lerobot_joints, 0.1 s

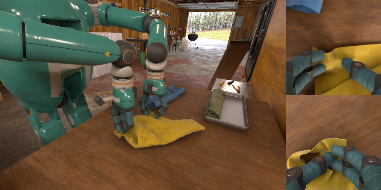R joints 81 39 -79 90 81 -79 -90, 465 -77 835, -1 0 -100, -92 38 1, 0, tips 0 -7 145, 12 5 147, -12 2 146. L joints 85 36 -85 82 -95 73 64, 491 73 824, 0 0 -100, 100 -1 0, 24, tips 0 21 145, 12 -20 146, -12 -19 146. Torso joints 481. Base. Camera 725 -394 1138, -47 78 -41, 85 53 3
{"right_j1.pos": 81.3, "right_j2.pos": 38.6, "right_j3.pos": -78.8, "right_j4.pos": 89.6, "right_j5.pos": 81.1, "right_j6.pos": -79.0, "right_j7.pos": -89.6, "right_grip.pos": 0, "right_thumb_x.pos": 0.0, "right_thumb_y.pos": -6.9, "right_thumb_z.pos": 145.1, "right_index_x.pos": 11.5, "right_index_y.pos": 4.7, "right_index_z.pos": 146.5, "right_middle_x.pos": -11.5, "right_middle_y.pos": 2.3, "right_middle_z.pos": 145.7, "left_j1.pos": 85.3, "left_j2.pos": 36.1, "left_j3.pos": -84.9, "left_j4.pos": 82.2, "left_j5.pos": -95.0, "left_j6.pos": 73.5, "left_j7.pos": 63.9, "left_grip.pos": 19, "left_thumb_x.pos": 0.0, "left_thumb_y.pos": 21.2, "left_thumb_z.pos": 145.3, "left_index_x.pos": 11.5, "left_index_y.pos": -19.5, "left_index_z.pos": 146.3, "left_middle_x.pos": -11.5, "left_middle_y.pos": -19.3, "left_middle_z.pos": 146.3, "t1.pos": 480.9, "forward.pos": 0.0, "left.pos": 0.0, "turn_left.pos": 0.0}

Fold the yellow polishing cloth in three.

{"right_j1.pos": 81.3, "right_j2.pos": 38.6, "right_j3.pos": -78.8, "right_j4.pos": 89.6, "right_j5.pos": 81.2, "right_j6.pos": -79.0, "right_j7.pos": -89.6, "right_grip.pos": 0, "right_thumb_x.pos": 0.0, "right_thumb_y.pos": 21.6, "right_thumb_z.pos": 126.6, "right_index_x.pos": 11.5, "right_index_y.pos": -18.2, "right_index_z.pos": 133.7, "right_middle_x.pos": -11.5, "right_middle_y.pos": -18.1, "right_middle_z.pos": 133.6, "left_j1.pos": 84.9, "left_j2.pos": 35.9, "left_j3.pos": -85.1, "left_j4.pos": 81.9, "left_j5.pos": -95.3, "left_j6.pos": 73.2, "left_j7.pos": 63.9, "left_grip.pos": 19, "left_thumb_x.pos": 0.0, "left_thumb_y.pos": 20.8, "left_thumb_z.pos": 145.1, "left_index_x.pos": 11.5, "left_index_y.pos": -20.5, "left_index_z.pos": 147.0, "left_middle_x.pos": -11.5, "left_middle_y.pos": -19.6, "left_middle_z.pos": 146.4, "t1.pos": 480.9, "forward.pos": 0.0, "left.pos": -0.1, "turn_left.pos": 0.0}
